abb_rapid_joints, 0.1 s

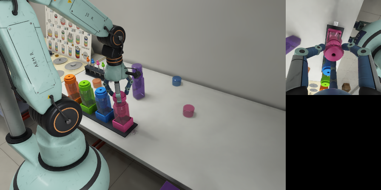R joints 5 -16 142 1 46 -167, 235 -18 182, 0 1 -100, -95 32 0, 50, tips 0 -32 146, 29 16 146, -29 17 146. Torso joints 276. Base. Camera -244 -507 671, 64 49 -59, 58 -81 -5
MoveAbsJ [4.7,-15.7,142.1,1.3,45.7,-166.7], vmax, fine, tool0;
g_MoveTo 49.9;
Set_thumb [0.0,-32.0,146.2];
Set_index [28.9,16.4,146.4];
Set_middle [-29.2,16.7,146.0];
Set_torso [275.8];
Set_base [0.0,0.0,0.0];

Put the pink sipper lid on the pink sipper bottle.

MoveAbsJ [4.7,-14.2,142.9,1.4,43.5,-166.7], vmax, fine, tool0;
g_MoveTo 35.4;
Set_thumb [0.0,-20.6,142.5];
Set_index [13.1,7.8,140.8];
Set_middle [-13.2,9.7,141.0];
Set_base [-0.1,0.0,0.0];
